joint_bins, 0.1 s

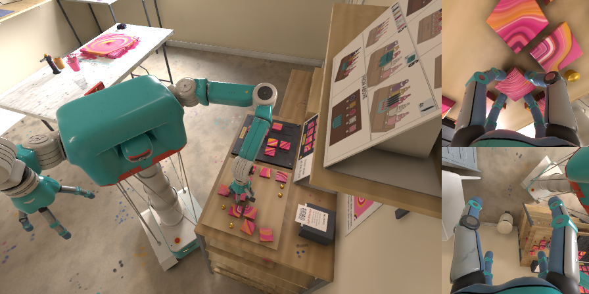R joints 100 69 -49 109 124 -115 -16, 343 -242 1268, 0 1 -100, 0 100 1, 126, tips 0 -73 123, 72 0 123, 0 72 123, -72 0 123. L joints 76 66 -94 112 -97 65 8, 408 285 879, -1 1 -100, 58 -81 -1, 45, tips 0 29 123, 29 0 123, 0 -30 123, -30 0 123. Torso joints 485. Base. Camera 775 -26 1781, -55 33 -76, 56 83 -4

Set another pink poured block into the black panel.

128 128 128 128 128 128 128 255 128 128 128 128 128 128 128 128 128 128 128 128 129 129 129 129 129 129 128 62 128 128 128 128 128 128 128 128 128 128 128 128 128 128 128 128
